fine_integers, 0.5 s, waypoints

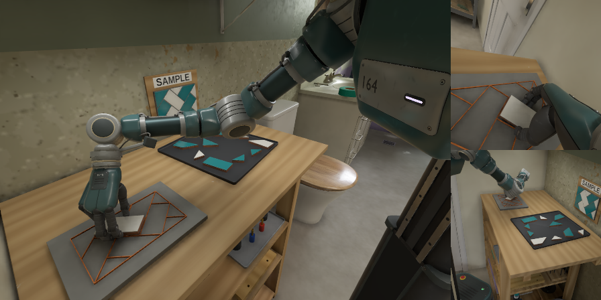R 557 -75 34, -4 -2 -100, -6 100 -2, 45, tips 15 16 124, 24 76 125, 6 76 125, -11 43 56, -22 42 51. Base. Camera 294 263 424, 3 -87 -49, -100 -2 -1
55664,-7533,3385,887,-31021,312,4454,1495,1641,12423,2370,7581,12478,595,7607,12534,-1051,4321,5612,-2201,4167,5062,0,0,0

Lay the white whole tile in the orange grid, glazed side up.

55782,-7607,3768,1210,-31730,1809,2988,1595,2808,12285,2337,7027,12385,609,7086,12387,-1072,4346,5602,-2163,4169,5059,-16,0,-1
